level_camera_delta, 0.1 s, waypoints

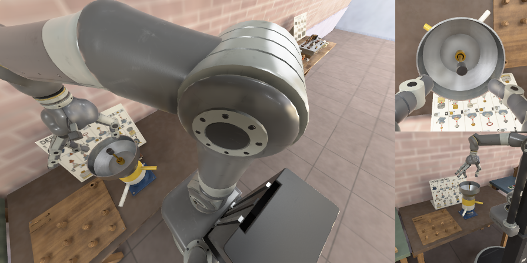R -339 385 244, -4 100 -1, -84 -4 -54, 74, tips 0 -50 176, 30 124 157, 0 47 178, -30 124 158. Base. Camera 793, 0 80 59, 100 0 0

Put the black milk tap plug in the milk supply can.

R507486497500499499501t500499500i500500500m500500500r500500500 B500500500
